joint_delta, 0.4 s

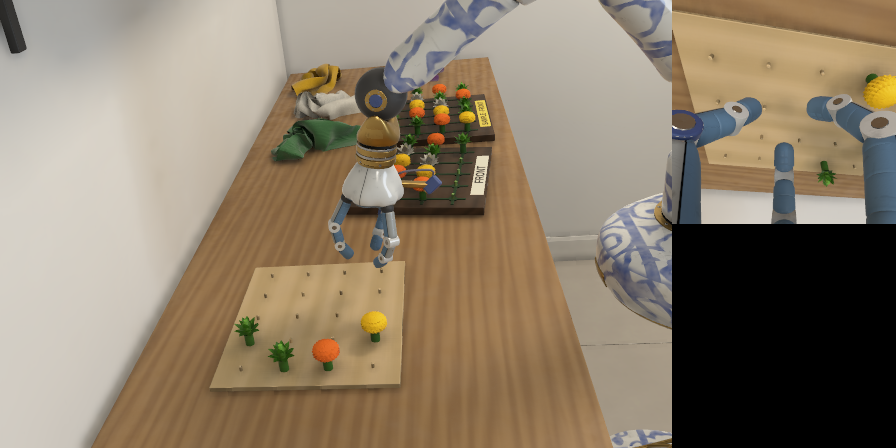R joints -20 35 -20 98 19 41 -78, 582 47 100, 16 3 -99, 36 93 8, 42, tips 0 -29 146, 25 15 147, -26 15 147. Torso joints 511. Base. Camera 469 1045 663, 14 -88 -45, -99 -10 -11

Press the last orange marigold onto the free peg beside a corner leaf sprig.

R400576486375501547612499t500500500i500500500m500500500 B500500500
